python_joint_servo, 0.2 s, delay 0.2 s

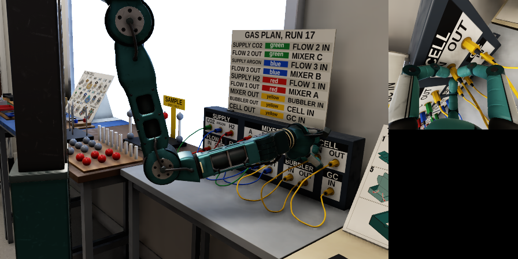R joints 9 7 99 78 -29 108, 633 27 139, 80 29 -53, -50 -18 -85, 18, tips 0 -16 136, 15 9 137, -15 9 137. Torso joints 725. Base. Camera -50 -882 456, 31 93 -22, 95 -31 3
arm.servo_j([0.157, 0.123, 1.722, 1.362, -0.513, 1.881])
arm.gripper.move(0.018)
arm.move_thumb(0.000, -0.016, 0.136)
arm.move_index(0.015, 0.009, 0.137)
arm.move_middle(-0.015, 0.009, 0.137)
torso.move(0.725)
base.move(0.000, 0.000, 0.000)

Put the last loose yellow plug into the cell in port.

arm.servo_j([0.192, 0.111, 1.558, 1.977, -0.646, 1.194])
arm.gripper.move(0.024)
arm.move_thumb(0.000, -0.020, 0.137)
arm.move_index(0.017, 0.010, 0.137)
arm.move_middle(-0.018, 0.010, 0.136)
